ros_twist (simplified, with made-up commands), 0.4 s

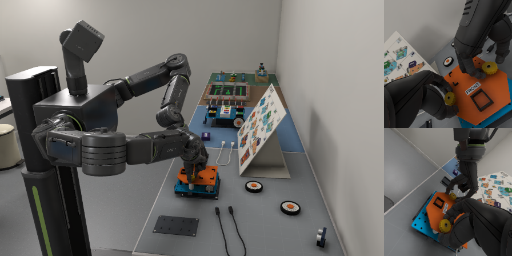R 451 -53 76, -1 -3 -100, 15 99 -3, 29, tips 12 19 104, 20 60 105, 5 60 105, -8 34 55, -18 33 50. L 447 51 76, -1 -1 -100, -100 -5 1, 29, tips 12 -18 105, 20 -60 105, 6 -60 105, -9 -34 55, -18 -33 50. Base. Camera 606 -979 645, -15 91 -38, 99 16 -1

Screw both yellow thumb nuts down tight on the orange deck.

right_twist: {linear: {x: 0.000, y: 0.001, z: -0.001}, angular: {x: 0.02, y: -0.01, z: 0.56}}
right_gripper: {position: 0.022}
right_thumb: {thumb_x: 0.002, thumb_y: 0.004, thumb_z: 0.000}
right_index: {index_x: 0.000, index_y: -0.010, index_z: 0.000}
right_middle: {middle_x: 0.000, middle_y: -0.007, middle_z: 0.000}
right_ring: {ring_x: 0.000, ring_y: 0.000, ring_z: 0.000}
right_little: {little_x: 0.000, little_y: 0.000, little_z: 0.000}
left_twist: {linear: {x: 0.002, y: -0.001, z: 0.000}, angular: {x: 0.00, y: -0.03, z: 0.57}}
left_gripper: {position: 0.017}
left_thumb: {thumb_x: 0.001, thumb_y: -0.026, thumb_z: -0.005}
left_index: {index_x: 0.000, index_y: 0.010, index_z: -0.001}
left_middle: {middle_x: 0.000, middle_y: 0.011, middle_z: -0.003}
left_ring: {ring_x: 0.000, ring_y: 0.000, ring_z: -0.005}
left_little: {little_x: 0.002, little_y: 0.000, little_z: -0.004}
cmd_vel: {linear: {x: 0.000, y: 0.000}, angular: {z: 0.000}}
